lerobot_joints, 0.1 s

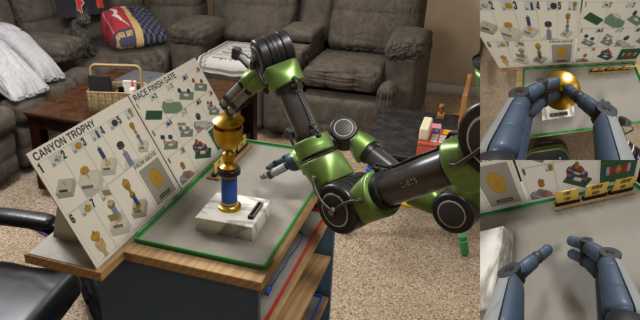R joints 20 4 109 51 -73 62, 647 -319 868, 81 -14 -58, -18 -98 0, 22, tips 0 -20 145, 12 19 146, -12 19 146. L joints -29 45 98 26 -93 108, 678 -131 1117, 65 -11 -75, -17 -99 0, 4, tips 0 13 145, 12 -8 146, -12 -6 146. Torso joints 526. Base. Camera 132 1164 1614, 34 -84 -41, -93 -37 -1
{"right_j1.pos": 20.0, "right_j2.pos": 4.4, "right_j3.pos": 108.9, "right_j4.pos": 51.0, "right_j5.pos": -72.9, "right_j6.pos": 61.9, "right_grip.pos": 17, "right_thumb_x.pos": 0.0, "right_thumb_y.pos": -20.2, "right_thumb_z.pos": 145.3, "right_index_x.pos": 11.5, "right_index_y.pos": 18.9, "right_index_z.pos": 146.3, "right_middle_x.pos": -11.5, "right_middle_y.pos": 18.5, "right_middle_z.pos": 146.3, "left_j1.pos": -29.1, "left_j2.pos": 45.5, "left_j3.pos": 98.3, "left_j4.pos": 25.8, "left_j5.pos": -92.9, "left_j6.pos": 107.6, "left_grip.pos": 3, "left_thumb_x.pos": 0.0, "left_thumb_y.pos": 13.4, "left_thumb_z.pos": 144.8, "left_index_x.pos": 11.5, "left_index_y.pos": -8.1, "left_index_z.pos": 146.3, "left_middle_x.pos": -11.5, "left_middle_y.pos": -6.4, "left_middle_z.pos": 146.0, "t1.pos": 526.1, "forward.pos": 0.0, "left.pos": 0.0, "turn_left.pos": 0.0}

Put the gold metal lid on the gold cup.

{"right_j1.pos": 20.0, "right_j2.pos": 4.4, "right_j3.pos": 108.9, "right_j4.pos": 51.1, "right_j5.pos": -72.9, "right_j6.pos": 61.9, "right_grip.pos": 17, "right_thumb_x.pos": 0.0, "right_thumb_y.pos": -20.4, "right_thumb_z.pos": 145.4, "right_index_x.pos": 11.5, "right_index_y.pos": 18.9, "right_index_z.pos": 146.1, "right_middle_x.pos": -11.5, "right_middle_y.pos": 18.9, "right_middle_z.pos": 146.4, "left_j1.pos": -29.2, "left_j2.pos": 45.0, "left_j3.pos": 98.4, "left_j4.pos": 25.5, "left_j5.pos": -92.5, "left_j6.pos": 107.1, "left_grip.pos": 0, "left_thumb_x.pos": 0.0, "left_thumb_y.pos": 4.9, "left_thumb_z.pos": 141.8, "left_index_x.pos": 11.5, "left_index_y.pos": 1.4, "left_index_z.pos": 142.3, "left_middle_x.pos": -11.5, "left_middle_y.pos": -1.9, "left_middle_z.pos": 144.0, "t1.pos": 526.1, "forward.pos": -0.1, "left.pos": -0.1, "turn_left.pos": 0.0}
